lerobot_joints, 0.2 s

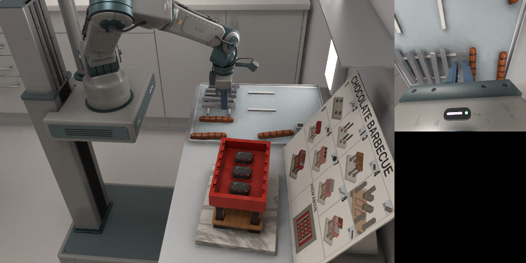R joints -117 -46 -106 125 -57 56 45, 455 -37 929, 0 0 -100, 1 -100 0, 11. Torso joints 523. Base. Camera 521 -1031 1637, -12 76 -63, 99 12 -5
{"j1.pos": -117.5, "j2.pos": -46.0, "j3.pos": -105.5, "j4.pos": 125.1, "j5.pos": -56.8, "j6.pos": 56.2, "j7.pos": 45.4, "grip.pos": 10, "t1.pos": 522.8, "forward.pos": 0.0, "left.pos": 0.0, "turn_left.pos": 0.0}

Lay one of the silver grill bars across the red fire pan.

{"j1.pos": -110.8, "j2.pos": -45.2, "j3.pos": -101.8, "j4.pos": 121.2, "j5.pos": -53.1, "j6.pos": 60.8, "j7.pos": 37.2, "grip.pos": 0, "t1.pos": 522.8, "forward.pos": 0.0, "left.pos": -0.1, "turn_left.pos": 0.0}
